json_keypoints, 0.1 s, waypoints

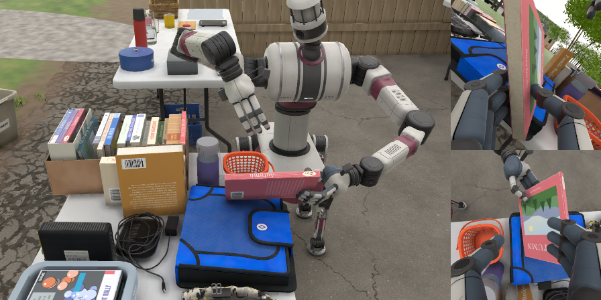R 747 -257 300, 19 46 -87, 98 -8 17, 64, tips 0 -42 145, 23 40 146, 0 40 146, -23 40 146. L 804 -126 114, 30 -95 -3, -83 -28 48, 11, tips 0 14 143, 23 -18 147, 0 -15 148, -23 -12 147. Camera 1839 -406 838, -87 5 -49, 5 100 0
{"right": {"points": [724.7, -312.1, 404.0, 706.0, -253.9, 292.6, 788.2, -260.8, 306.6], "thumb": [0.0, -41.8, 144.8], "index": [23.0, 39.6, 146.5], "middle": [0.0, 39.6, 146.5], "ring": [-23.0, 39.6, 146.5]}, "left": {"points": [767.9, -11.4, 117.7, 791.6, -130.0, 121.9, 817.2, -121.4, 107.1], "thumb": [0.0, 13.8, 143.4], "index": [23.0, -18.5, 146.8], "middle": [0.0, -14.7, 147.6], "ring": [-23.0, -11.6, 146.9]}}

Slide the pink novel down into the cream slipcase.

{"right": {"points": [723.4, -312.9, 404.8, 704.2, -254.4, 293.5, 787.1, -261.3, 307.5], "thumb": [0.0, -42.4, 144.8], "index": [23.0, 40.4, 146.5], "middle": [0.0, 40.4, 146.5], "ring": [-23.0, 40.4, 146.5]}, "left": {"points": [762.8, -11.3, 123.2, 788.0, -129.0, 120.8, 806.0, -123.3, 114.4], "thumb": [0.0, -10.4, 130.7], "index": [23.0, 0.2, 140.1], "middle": [0.0, 4.6, 138.5], "ring": [-23.0, 2.9, 139.7]}}
